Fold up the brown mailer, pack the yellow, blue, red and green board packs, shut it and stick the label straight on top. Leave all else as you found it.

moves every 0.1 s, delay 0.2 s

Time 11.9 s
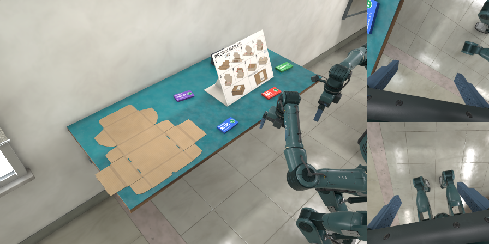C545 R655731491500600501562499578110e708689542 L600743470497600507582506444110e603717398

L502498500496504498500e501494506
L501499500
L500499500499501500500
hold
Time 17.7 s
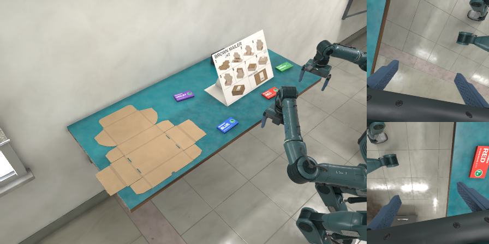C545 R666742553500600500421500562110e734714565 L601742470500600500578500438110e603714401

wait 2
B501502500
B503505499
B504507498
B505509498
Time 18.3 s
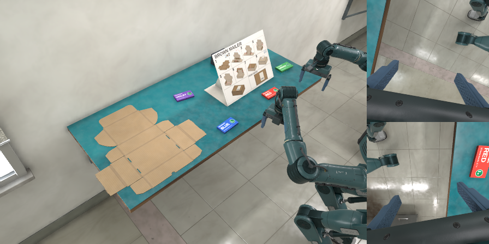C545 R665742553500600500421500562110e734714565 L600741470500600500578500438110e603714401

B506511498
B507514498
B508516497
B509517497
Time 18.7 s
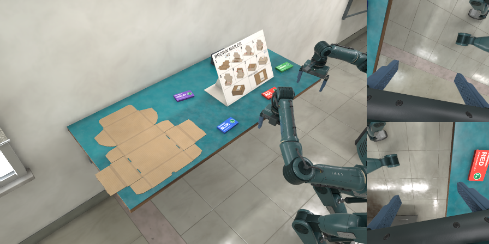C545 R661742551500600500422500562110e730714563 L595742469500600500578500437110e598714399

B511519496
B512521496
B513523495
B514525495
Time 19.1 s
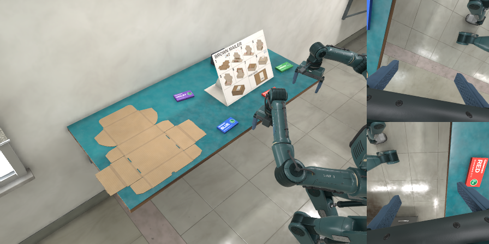C545 R654742548500600500423500563110e723714559 L587742467500600500577500437110e589714397

B515527495
B515529495
B516530495
B517531494
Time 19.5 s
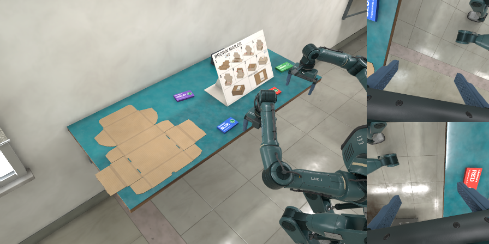C545 R644742544500600500423500564110e713714554 L576742464500600500576500435110e577714394

B518533493
B519535493
B520536493
B520537493
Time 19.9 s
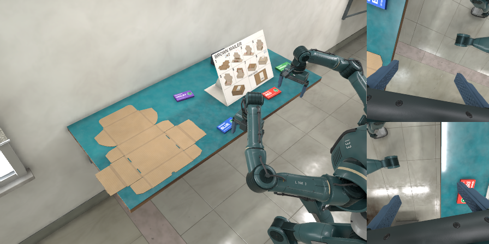C545 R633742540500600500425500566110e704714550 L564742461500600500575500434110e566714392

B521537493
B521538493
B522540493
B522541492
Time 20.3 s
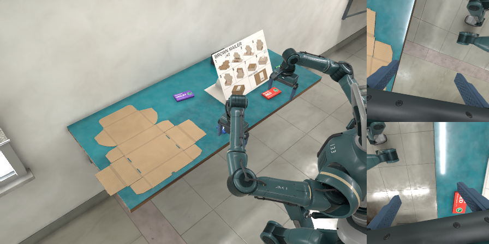C545 R617742535500600501426500567110e687714542 L546741457500600500574500432110e544714387

B522541492
B522541492
B523541492
B523542492
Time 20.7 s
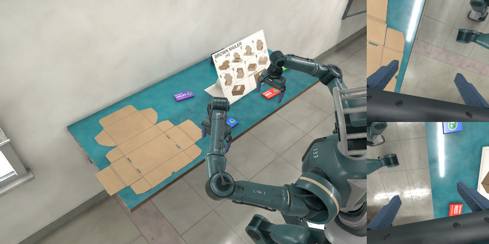C545 R601742529500600501428500569110e671714535 L529742453500600500572500431110e525714384

B523542492
B523542492
B524542492
B523542492
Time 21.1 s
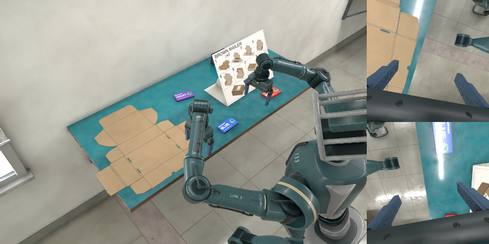C545 R585742524500600501429500571110e655714529 L511741450500600500571500429110e505714381

B523542492
B523541492
B522540492
B522540493
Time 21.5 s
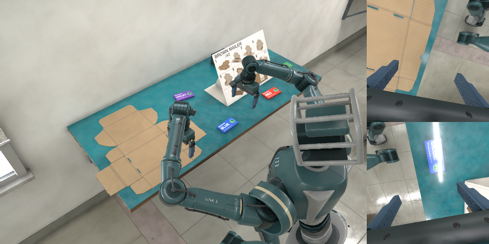C545 R569742520500600501431500572110e639714523 L493742448500600500569500427110e486714378

B521540493
B521539493
B521537492
B520536493
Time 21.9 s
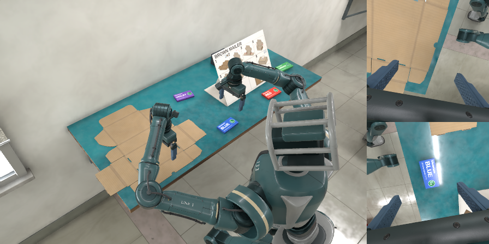C545 R553742516500600501432500574110e623714517 L475742445500600500567500426110e467714376

B519535493
B518534494
B518533494
B517531494
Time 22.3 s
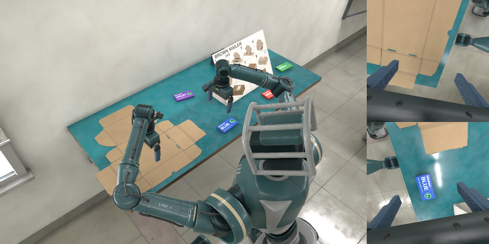C545 R539742513500600501434500575110e609714513 L460742444500600500566500425110e450714375

B516529494
B515528495
B515526495
B514525495
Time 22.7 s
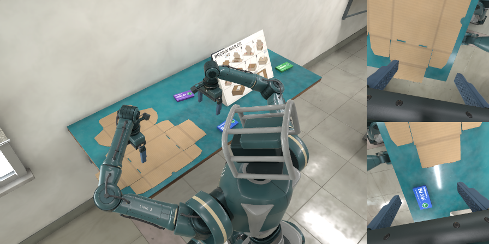C545 R527742511500600500435500576110e597714509 L447742443500600500565500424110e436714374

B512522496
B511521496
B510518497
B509517497
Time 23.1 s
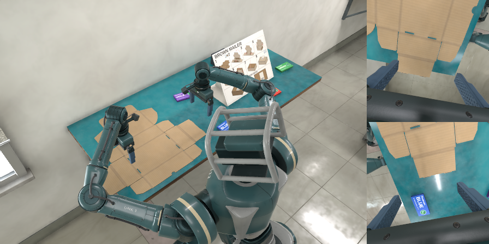C545 R518742509500600501436500577110e588714507 L437742442500600500564500423110e425714373

B508514497
B507513497
B506510498
B504508499
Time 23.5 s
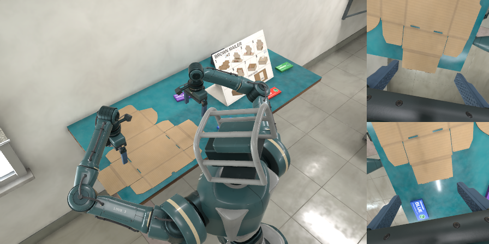C545 R512742508500600501437500578110e582714505 L431742442500600500563500422110e418714373

B503506499
hold
B501502500
hold
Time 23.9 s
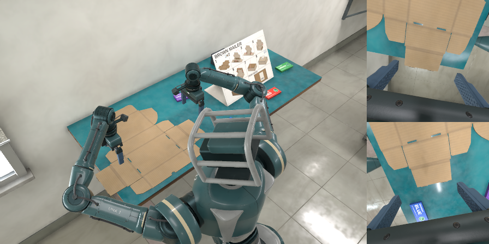C545 R510742507500600501437500578110e580714504 L428742441500600500563500422110e415714373

hold
hold
hold
R493504508500499500460e495496499 L495508505500500500460e500499501
R487509515500499500460e490493498 L490515510500501500460e500497502
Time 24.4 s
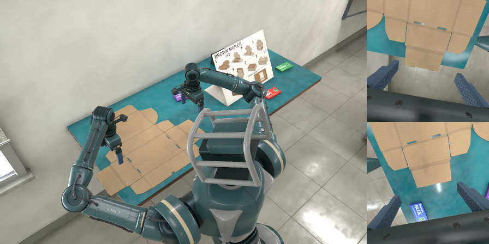C545 R509742507500600501437500578110e579714504 L428742441500600500563500422110e415714373

R483511519500499499460e487491498 L487519512499501500460e502495504
R484510519500499499460e486492498 L488519512499501500460e503495505
R484511518500499500460e485497498 L488519512500501500460e501501506
R484514517500498500460 L487518512500501500460e501505508
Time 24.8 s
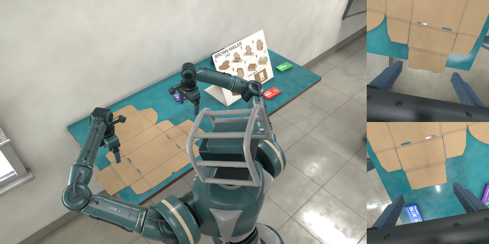C545 R505745512501600500436500577091e576712504 L424747445500600499562500422092e415713374

R485517516500498500460 L487518512500501500460
R487519514500499500460 L488519512500501500460
R488520512500499500460 L488519512499501500460
R488521511500498500466 L488519512499501500466
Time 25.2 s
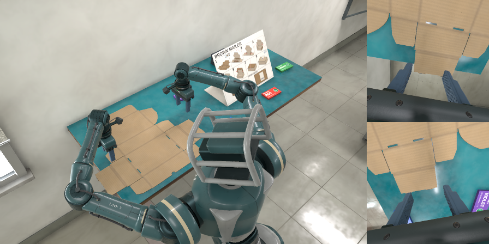C545 R498751520502600500434501575051e568713503 L418755450500600499561499421051e416716378

R489523510 L488518512
R490524508500499500500 L488518512500501500500
R490524507501499500500 L488518512
R490524507500499500500 L488519513500501501500
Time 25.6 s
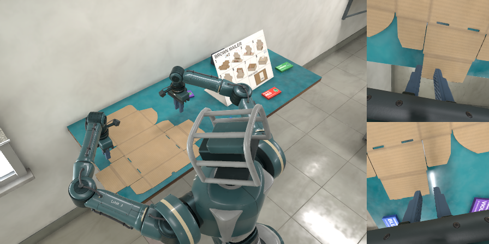C545 R493760525502600499433502574015e562717503 L413763455500600498560498420015e417719383

R491524508500499500500 L488519512
R491523507 L489517511
R494515504 L493511507
hold
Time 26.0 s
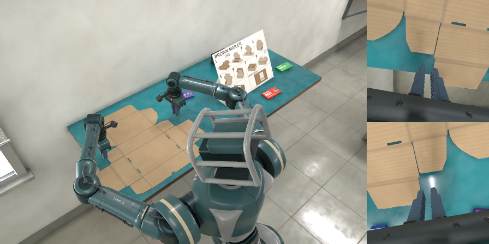C545 R489770528502600499432502573012e558722502 L408771461500600497559498419013e419723389

hold
hold
R500501500 L499502500
R499508500 L499511501
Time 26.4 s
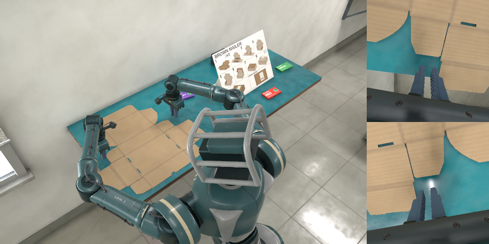C545 R488773529502600500432502573012e557723502 L407773462499600497559498419013e420723389

R498516501 L498521501
R499519501 L498522500500501500500
R500516500 L499516500
R500509499 L500509500
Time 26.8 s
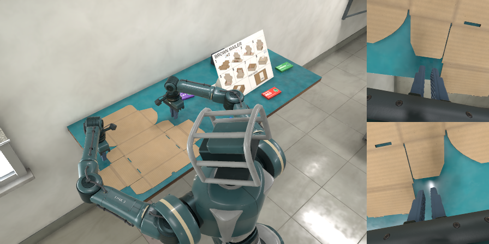C545 R487777529502600500432502573012e556726502 L406778462499600497559498419013e420726390

R500504500
L500502500
R500501500
R500502500 L500502500
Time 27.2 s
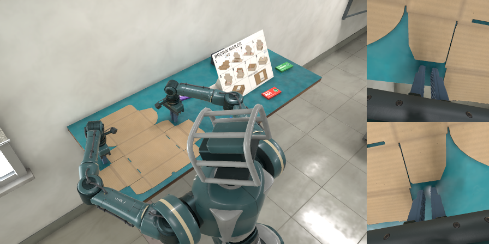C545 R487781529502600500432502573012e556727502 L406782462499600498558498419013e419728389

L500502500
R500501500
R500501500 L500501500
hold
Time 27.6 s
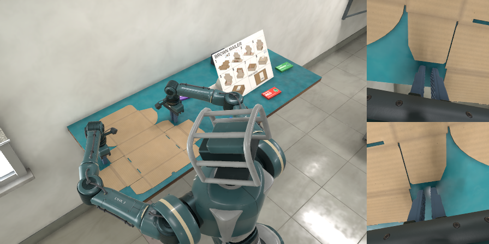C545 R487781529502600500432502573012e557727502 L406782462499600498558498419013e419728389

hold
hold
R500501500
L500501500
R500502500
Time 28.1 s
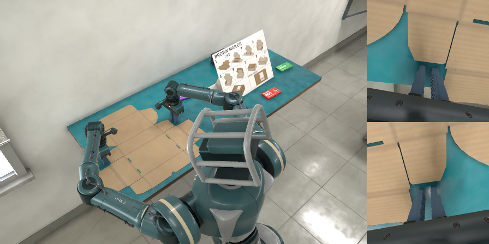C545 R487781529502600500432502573012e557727502 L406783462499600498558499419013e419728389

L500502500
R500502500
R500502500
L500501500
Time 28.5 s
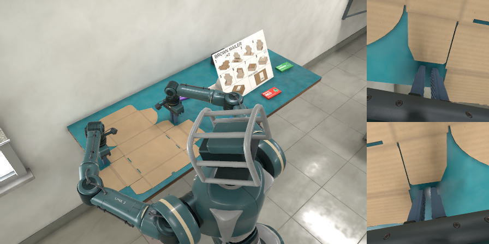C545 R487782529502600500432502573012e557728502 L406783462499600498558499419012e419728389

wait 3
R500501500
R500502500 L500502500
hold
R500503500 L500501500
hold
R500502500
hold
hold
R499502500500501499500 L501501500
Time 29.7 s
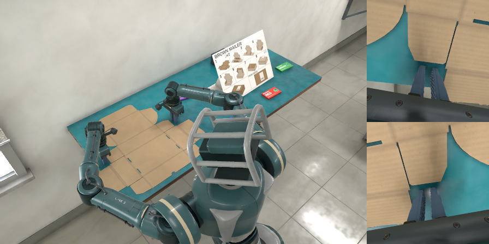C545 R487783529502600500432501573012e557728502 L406783462499600498558499419013e419728389

R498501499 L502500501499500499500
R497501498500500499500 L503500503
R495501497 L504500504
R494501495 L505500504
R494501495 L504500504
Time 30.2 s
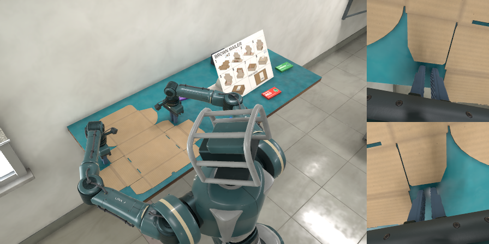C545 R487782529503600500432502574012e555728502 L407782463500600497558498419013e420728391

R500500500500500500500 L500500500
hold
hold
hold
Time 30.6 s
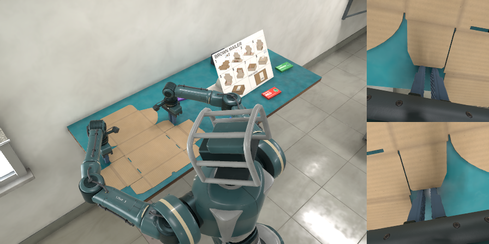C545 R486782528503600500432502574012e555728502 L408782463500600497558498419013e420728391

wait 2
R500501499 L500500501
R498502498 L502501502500499500500
R497502497 L503502503501499501500
R496501497504499504500 L503501503505500504500
R497500498508499507500 L501499502509500507500
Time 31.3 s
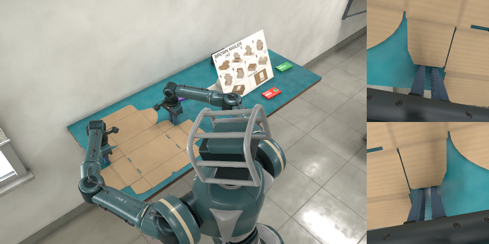C545 R486782528503600500433502574012e555728502 L408783464500600497559498419013e420728391

R499498499510499510500 L501498501512500508500
R498498499508500511500 L502497502512500506500
R498498498503501510500 L502498501511499501500
R498499498498502509500 L502499502509498496500
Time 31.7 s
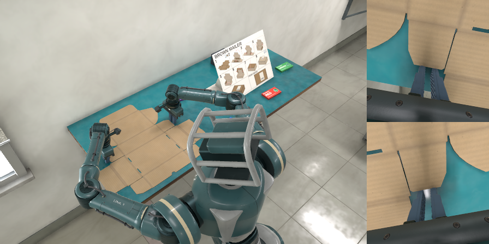C545 R485782527495599510432489573012e561728504 L408782464491599508559511420012e417728385

R498499498495503509500 L502499502507497493500
R498499498494504509500 L503499502507497492500
R499498498492502509500 L503499501507499490500
R499497498490500509500 L502497501507500489500
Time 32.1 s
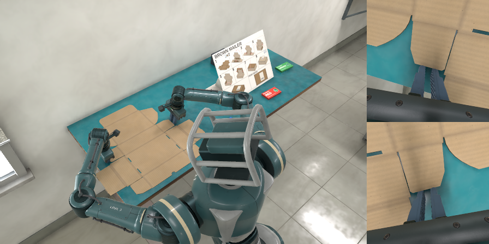C545 R485782527481598510438480576012e570730505 L409781464494598521563520425013e415730377

R497493498491499505500 L504493503504501490500
R495490496493498501500 L505489504500502493500
R492486494494497499500 L508486507497503495500
R489485491494497497500 L510485509496503495500
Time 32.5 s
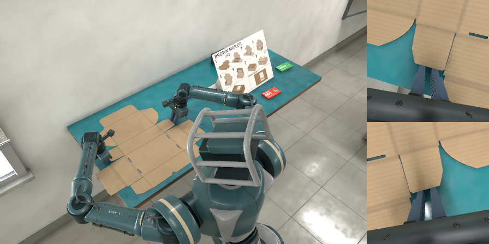C545 R485780527473596499440484578012e572731505 L409780464507596528565517426013e414732375

R487485489494498496500 L513486511496502495500
R485487487494498496500 L515488512495502494500
R487491489494499495500 L514490511494501495500
R487492489495500495500e476490493 L513491511494500496500e510490523
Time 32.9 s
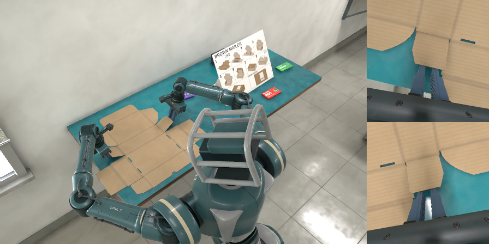C545 R482773524478597491437493577012e564728504 L412773467513597521564508424013e417729383

R485493489498500496500 L514494512495500499500
R485496489500500497500 L515496512
R485501488 L515501513499500501500
R485505487 L514505512
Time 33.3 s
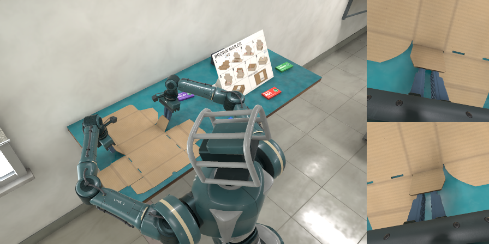C545 R476770520484598486436500577012e555725502 L418770471517598514564500423013e420726391

R485507487 L515508513
R485508487 L516508513
R485510488501500500500 L515510513500500501500
R487512490502500499500 L513512511499500502500
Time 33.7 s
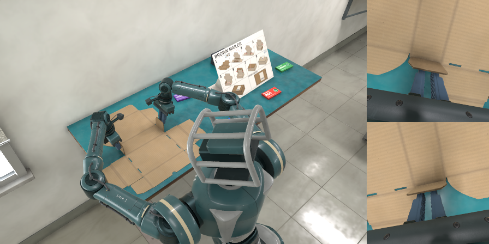C545 R470772514485598486437501577012e549727500 L424772477516598513564500423013e423727396

R489514491502500498500 L511514508498500502500
R492515493503500496500 L508515506497500503500
R495514496504500495500 L505514504496500504500
R498512498504500495500 L502512502496500505500
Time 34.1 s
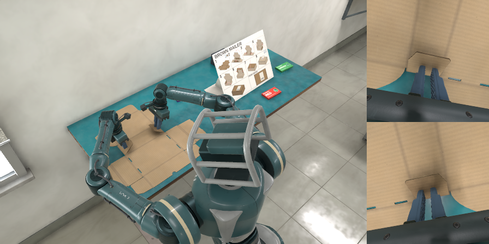C545 R465777510487598489437500577012e544729498 L429777481514598511564500423013e426729400

L500507501
R500503500
hold
hold
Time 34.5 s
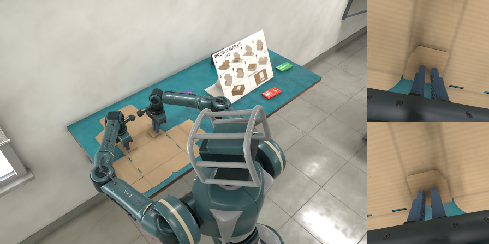C545 R464781509492599493437500577012e542729496 L430781482509599507564500423012e428729403

R511487506 L494485493
R522473514e519484510 L486471484e489483484
R530472522 L476472477
R533484524 L471486472499501500500
R541496519501499498500 L474497464498501501500
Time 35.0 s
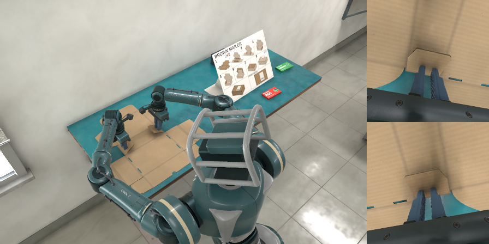C545 R470774513492599493437500577012e548724499 L426773477508599507564500423013e424725398

R547498511502498497500 L482498457498502502500
R550498505502498496500e544498510 L486499452497502503500
R550499504501498496500e544496507 L486500451496502503500e486496459
R550500504502498496500 L486500452496502502500
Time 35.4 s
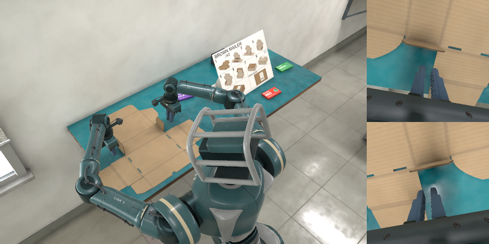C545 R487771520494600495435500576012e565724504 L417771462506600505562500422013e417725382

R550500505502498497500 L487500451497502502500
R549504505502498496500 L487504452497502502500
R548509504501498496500 L487510454497502502500
R542521504501498497500 L488521460497502502500
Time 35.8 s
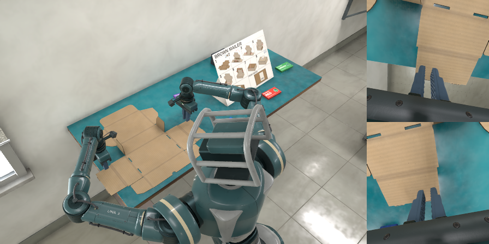C545 R508772522499600498433501575012e583724505 L411772441502600501560499420013e412724364

R534530504 L490530468
R517525500 L497525483
R502514496 L503514497
R494505495 L506505505
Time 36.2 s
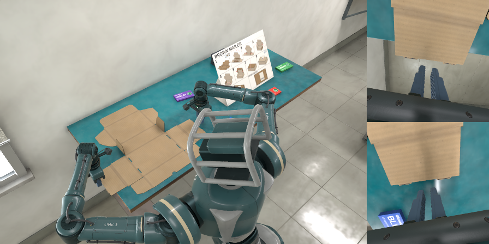C545 R524781523503600499432502573012e596728504 L406781426500600498559498419013e412728352

R493502495e494498502 L506502506
R493501494e494497502 L506500506
R493501494500500500500 L505500505501500501500
R495500496504500503500 L504499503504500504500
